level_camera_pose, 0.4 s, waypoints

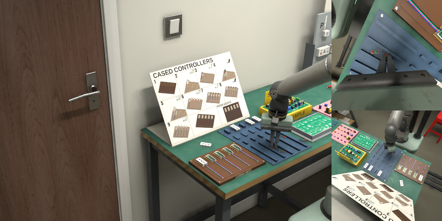R 397 841 1360, -1 100 0, -96 -1 27, 4. Camera 857, -1 45 89, 100 2 0
R599710590499600500404499527004

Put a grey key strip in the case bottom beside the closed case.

R599709590499600500404499527000
